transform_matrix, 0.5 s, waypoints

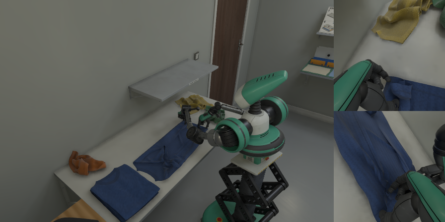R 508 -67 19, 2 2 -100, 55 84 2, 26, tips 15 18 124, 15 75 125, 6 44 74, -10 40 66, -21 39 59. L 673 -11 18, 0 0 -100, -88 47 0, 26, tips 14 -19 124, 15 -76 125, 6 -44 74, -10 -40 66, -21 -39 59. Base. Camera -568 1123 1170, 68 -51 -53, -62 -79 -2
right matrix: -0.836 0.548 0.020 0.508 0.548 0.836 0.016 -0.067 -0.008 0.024 -1.000 0.019; gripper: 0.026; thumb: 0.015 0.018 0.124; index: 0.015 0.075 0.125; middle: 0.006 0.044 0.074; ring: -0.010 0.040 0.066; little: -0.021 0.039 0.059
left matrix: -0.468 -0.884 -0.001 0.673 -0.884 0.468 0.003 -0.011 -0.002 0.002 -1.000 0.018; gripper: 0.026; thumb: 0.014 -0.019 0.124; index: 0.015 -0.076 0.125; middle: 0.006 -0.044 0.074; ring: -0.010 -0.040 0.066; little: -0.021 -0.039 0.059
base: 0.000 0.000 0.000

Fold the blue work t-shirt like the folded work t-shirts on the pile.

right matrix: -0.836 0.548 0.013 0.509 0.548 0.836 0.008 -0.066 -0.006 0.013 -1.000 0.014; gripper: 0.016; thumb: 0.015 0.025 0.124; index: 0.015 0.069 0.125
left matrix: -0.467 -0.884 -0.002 0.672 -0.884 0.467 0.003 -0.010 -0.001 0.003 -1.000 0.016; gripper: 0.017; thumb: 0.015 -0.024 0.124; index: 0.015 -0.069 0.125; middle: 0.006 -0.044 0.073; ring: -0.010 -0.041 0.065
